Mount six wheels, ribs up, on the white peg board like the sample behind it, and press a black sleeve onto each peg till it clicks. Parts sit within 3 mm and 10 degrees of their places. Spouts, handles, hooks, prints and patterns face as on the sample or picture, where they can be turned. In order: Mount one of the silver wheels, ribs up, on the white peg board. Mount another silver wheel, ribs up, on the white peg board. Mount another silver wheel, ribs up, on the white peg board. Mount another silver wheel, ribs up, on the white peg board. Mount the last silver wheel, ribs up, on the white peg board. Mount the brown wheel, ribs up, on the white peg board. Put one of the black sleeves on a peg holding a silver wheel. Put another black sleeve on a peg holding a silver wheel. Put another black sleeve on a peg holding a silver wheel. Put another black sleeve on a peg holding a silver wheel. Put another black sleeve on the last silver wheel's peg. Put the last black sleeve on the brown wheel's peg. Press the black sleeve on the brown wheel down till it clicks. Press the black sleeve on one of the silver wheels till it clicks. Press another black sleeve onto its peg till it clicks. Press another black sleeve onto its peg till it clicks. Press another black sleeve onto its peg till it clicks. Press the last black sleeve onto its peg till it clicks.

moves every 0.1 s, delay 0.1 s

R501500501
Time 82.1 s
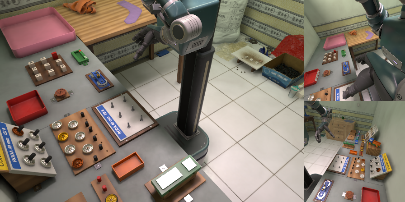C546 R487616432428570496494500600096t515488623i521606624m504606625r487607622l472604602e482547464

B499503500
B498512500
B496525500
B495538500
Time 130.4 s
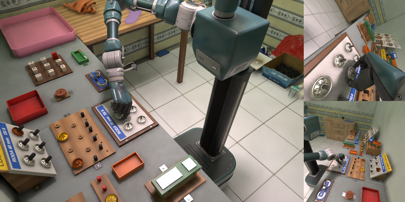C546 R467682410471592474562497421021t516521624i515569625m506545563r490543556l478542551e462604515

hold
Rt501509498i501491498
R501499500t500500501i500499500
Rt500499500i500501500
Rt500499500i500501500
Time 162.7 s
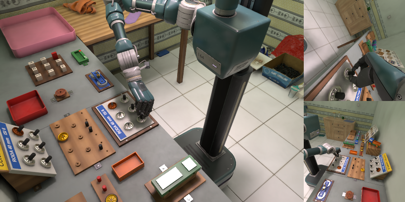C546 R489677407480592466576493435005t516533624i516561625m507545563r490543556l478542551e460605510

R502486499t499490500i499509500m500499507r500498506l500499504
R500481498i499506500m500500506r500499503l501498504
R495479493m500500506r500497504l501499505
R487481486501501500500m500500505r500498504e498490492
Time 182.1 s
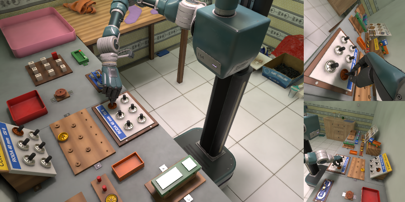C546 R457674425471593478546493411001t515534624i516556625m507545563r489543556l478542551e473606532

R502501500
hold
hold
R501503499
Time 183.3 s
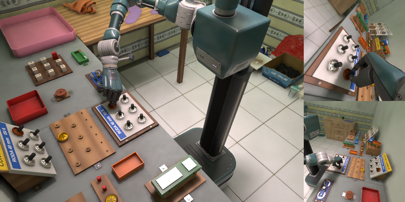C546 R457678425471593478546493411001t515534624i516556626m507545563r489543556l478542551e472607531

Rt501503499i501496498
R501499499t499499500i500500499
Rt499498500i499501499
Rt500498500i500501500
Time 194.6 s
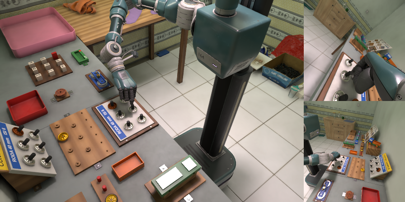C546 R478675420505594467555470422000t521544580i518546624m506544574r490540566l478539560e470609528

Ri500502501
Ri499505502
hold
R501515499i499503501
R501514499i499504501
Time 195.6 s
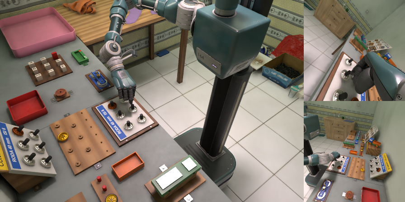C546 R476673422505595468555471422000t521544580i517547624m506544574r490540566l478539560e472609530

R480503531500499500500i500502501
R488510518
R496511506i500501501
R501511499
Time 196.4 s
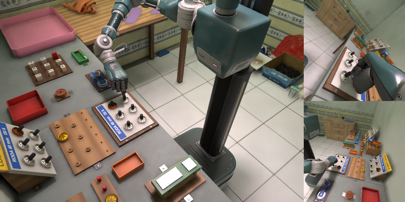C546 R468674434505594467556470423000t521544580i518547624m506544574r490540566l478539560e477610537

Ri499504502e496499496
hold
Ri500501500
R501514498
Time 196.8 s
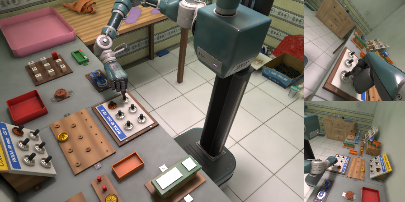C546 R468675434505594466556470423000t521544580i517547624m506544574r490540566l478539560e477609537

R501505499i499502501
R501495500502500501500i499502501
R502482497503502507500
R504468492504503513500i500501500
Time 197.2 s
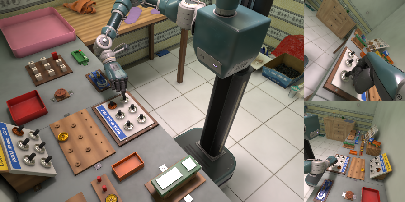C546 R468674434505595468556471423000t521544580i517547624m506544574r490540566l478539560e477609537

R506457484506504517500
R506454478506504518500
R505461477506504517500i500499500
R504471481505504515500i500498500
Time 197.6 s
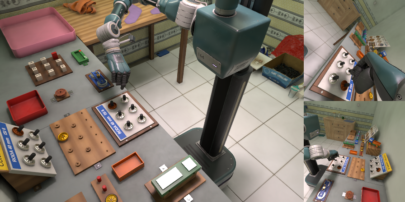C546 R468659429484595475557488419000t521544580i517548624m506544574r490540566l478539560e477605537

R503484489503503509500i500499500
hold
Ri500501500
hold
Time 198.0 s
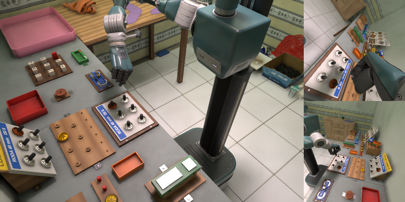C546 R469651424470593480555500416000t521544580i517547624m506544574r490540566l478539560e474600533

hold
hold
Rt500501502i499505501
Rt499500515i498519505m499501512r500499505l500500501
Rt497484537i497539505m498509532r499501524l501498514
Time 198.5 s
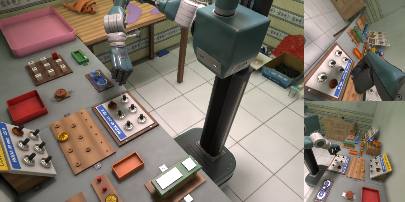C546 R469651424470593480555500416000t521544580i518546624m506544574r490540566l478539560e474600533

Rt495455541i501549501m498538546r498527550l499510538
Rt495446525i503538497m498559536r497554549l495543546
Rt497461507i506525495m500551517r498563527l494565526
Rt499482498i504512497m501525502r500537506l496550505
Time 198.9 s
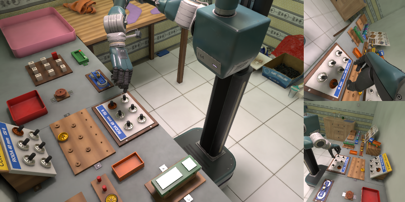C546 R469651424470593480555499416064t516506625i517594627m503578623r488564617l476550600e474600533

Rm500509500r500517498l499525493
Rm500504500r500507499l500509495
Rt500499500
hold
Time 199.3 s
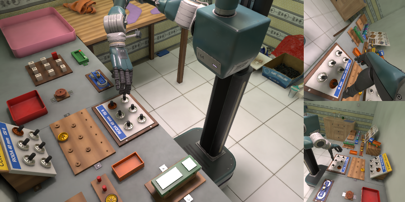C546 R469651424470593480555499416096t515489623i521605624m504606626r488604622l472602603e474600533

hold
hold
hold
hold
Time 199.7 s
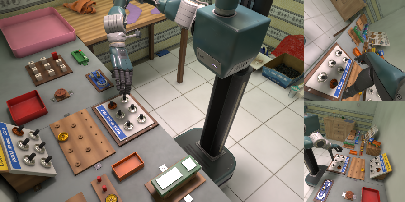C546 R469651424470593480555499416096t515488623i521605624m504606626r487607622l472604602e474600533

hold
hold
hold
hold
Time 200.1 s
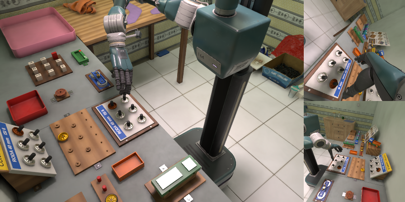C546 R469651424470593480555499416096t515488623i521605624m504606626r487607622l472604602e474600533

done
